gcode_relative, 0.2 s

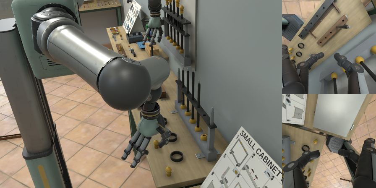R 316 -295 999, 0 0 -100, -93 -37 0, 44, tips 0 -32 129, 23 96 135, 0 30 131, -23 102 129. L 545 526 1112, 0 0 -100, 75 66 0, 27, tips 0 23 145, 23 -102 129, 0 -21 147, -23 -100 132. Base. Camera 178 -1009 1618, 14 87 -48, 98 -20 -8

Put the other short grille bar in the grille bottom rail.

T1 G91 G1 X0.0 Y0.0 Z0.0 A0.0 B0.0 C0.0 S44.0
T2 G91 G1 X-5.3 Y46.4 Z-7.3 A0.1 B0.2 C-5.8 S26.4
